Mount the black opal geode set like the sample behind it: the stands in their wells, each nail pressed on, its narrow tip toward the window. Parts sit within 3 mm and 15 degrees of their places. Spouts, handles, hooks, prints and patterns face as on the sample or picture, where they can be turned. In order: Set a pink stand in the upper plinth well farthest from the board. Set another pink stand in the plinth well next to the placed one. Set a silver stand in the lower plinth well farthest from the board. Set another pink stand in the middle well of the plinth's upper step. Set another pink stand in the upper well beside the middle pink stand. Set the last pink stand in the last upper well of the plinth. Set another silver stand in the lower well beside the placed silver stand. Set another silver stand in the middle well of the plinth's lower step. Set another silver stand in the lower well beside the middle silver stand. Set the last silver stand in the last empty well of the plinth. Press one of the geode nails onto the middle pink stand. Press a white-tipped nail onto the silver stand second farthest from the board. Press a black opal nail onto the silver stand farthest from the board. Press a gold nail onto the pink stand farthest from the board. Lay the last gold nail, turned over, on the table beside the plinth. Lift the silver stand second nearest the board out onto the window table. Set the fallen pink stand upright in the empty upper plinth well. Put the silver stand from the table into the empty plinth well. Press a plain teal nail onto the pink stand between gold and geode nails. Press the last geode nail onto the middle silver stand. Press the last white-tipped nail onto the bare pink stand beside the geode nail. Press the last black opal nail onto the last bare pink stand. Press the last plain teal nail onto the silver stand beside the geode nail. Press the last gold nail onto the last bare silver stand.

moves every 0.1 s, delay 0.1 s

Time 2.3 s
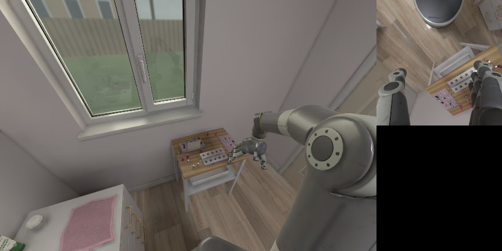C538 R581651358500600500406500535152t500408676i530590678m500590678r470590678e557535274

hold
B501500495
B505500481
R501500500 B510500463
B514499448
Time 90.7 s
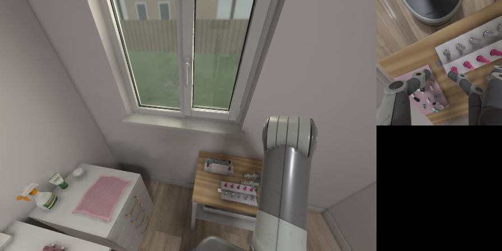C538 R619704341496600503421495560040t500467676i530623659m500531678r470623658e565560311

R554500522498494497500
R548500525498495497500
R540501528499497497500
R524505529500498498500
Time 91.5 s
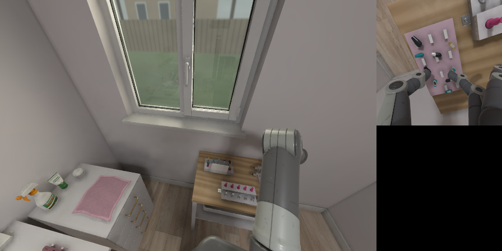C538 R644708359500600500416500554040t500467676i530623659m500531678r470623658e575578321

hold
hold
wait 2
Rt500491503m500508502
Rt500472506m500527505
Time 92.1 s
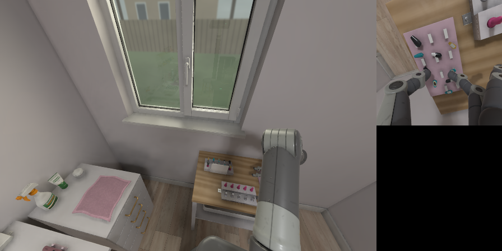C538 R643708358500600500416500554043t500466676i530623659m500532678r470623658e575578321

Rt500453504m500544503
Rt500449498m500547498
Rm500536495
hold
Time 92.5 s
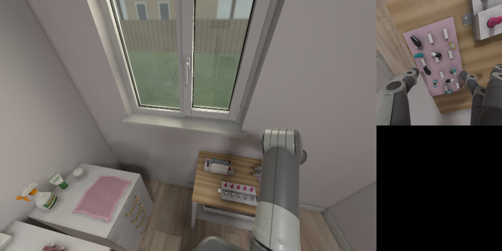C538 R643708358500600500416500554132t500422681i530623659m500577681r470623658e575578321

Rt500489496
hold
R500499500t500501499i500502498m500497500
R501495501500499500500t500511500m500489500
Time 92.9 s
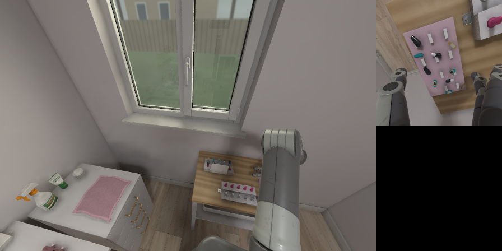C538 R643708358500600500416500554152t500408676i530623659m500589678r470623658e575577321

R504490504500496500500m500489500
R510490510500488501500t500510499m500490499
R516495516500480501500t500508499m500490499
R521503520500476501500t500507499m500489499
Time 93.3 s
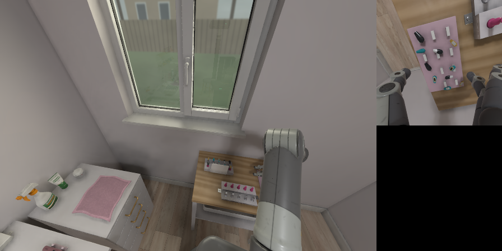C538 R647704362499600500409499542133t500420676i530622660m500577678r470623658e580578320

R520509520500476501500t500506500m500488500
R514519514501483501500t500507500m500488500e517524504
R508524508501491500500t500507500m500487500
R503519503t500508500m500488500
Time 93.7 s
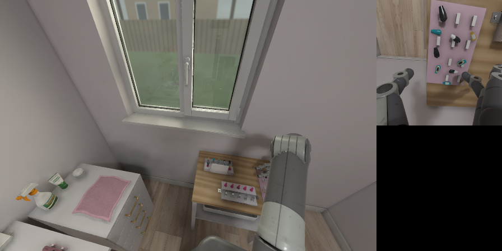C538 R654710369498600500401498514111t500428676i530622660m500562678r470623658e587589321

R500510501501499500500t500508499m500488500
Rt500509500m500488497
R500501499t500509500m500488492
Rt500510500m500487486
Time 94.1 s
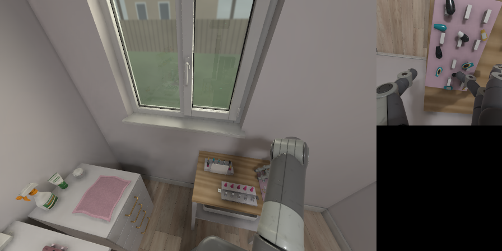C538 R654714369498600500401498511084t500438676i530622660m500545675r470623658e588590322

Rt500510500m500488485
Rt500510500m500489490
Rt500509498m500490495
Rt500511491m500492499
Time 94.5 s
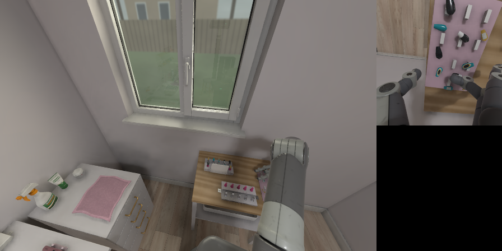C538 R654714369498600500401498512059t500448676i530622660m500531661r470623658e588590322

Rt500512487
Rt500512484
Rt500512489
Rt500509494
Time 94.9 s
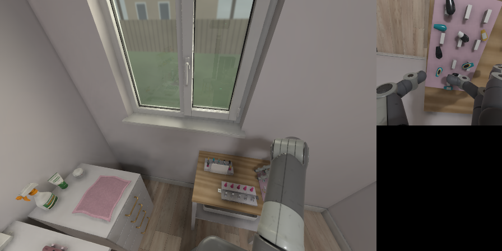C538 R654714369498600500401498512040t500462662i530622660m500525660r470623658e588590322

Rt500507498
Rt500506500
Rt500494503i500502498m500497499r500501499
Rt500502501i500504496m500500499r500502498
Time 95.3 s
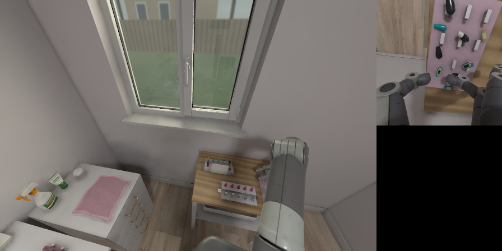C538 R654714369498600500401498512031t500471658i530622660m500525660r470623658e588590322

Rt500502500m500501500
Rm500501500
Rt500503499
hold
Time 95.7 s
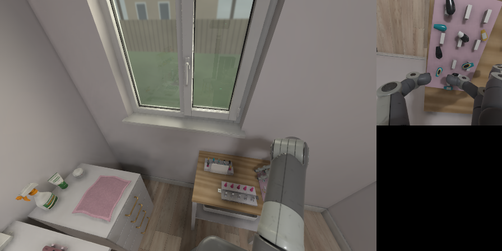C538 R654714369498600500401498512030t500472658i530622660m500525660r470623659e588590322

hold
R499508500t500505499i500503497m500495500r500502498
R499515500
R499517499t500504500
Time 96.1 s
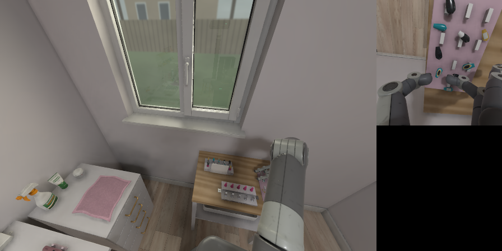C538 R654718369498600500401498512024t500475658i530621660m500522660r470622659e589592322

R500513500t500503500m500495500
R500508500t500503500m500495500
R500505500t500503500
Rt500503500m500495500
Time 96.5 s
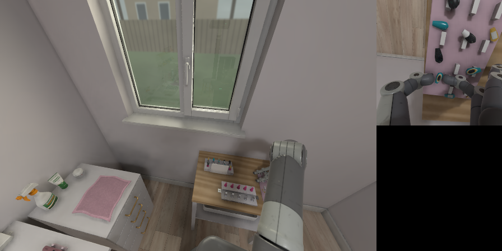C538 R654721369498600500401498512015t500478657i530621661m500516660r470622660e590594323

R499503500t500503500m500495500
Rt500503500
Rt500504500m500495500
Rt500504501
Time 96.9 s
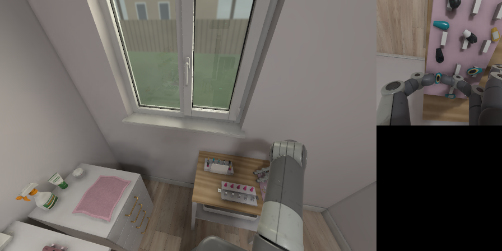C538 R654721369498600501401498512009t500480657i530621661m500512660r470622660e590594323

Rt500504501m500495501
Rt500504500m500496500
Rt500501500m500498499
R498503500t500503498i500502498m500496497r500500499
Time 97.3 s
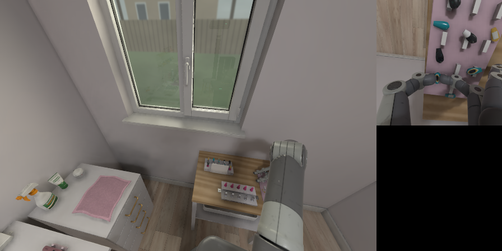C538 R654721369498600501401498512005t500482658i530621661m500510661r470622660e590594323

Rt500504498i500500499m500494497r500499501
R498500500i500499500r500498501
R498497500
R499489500
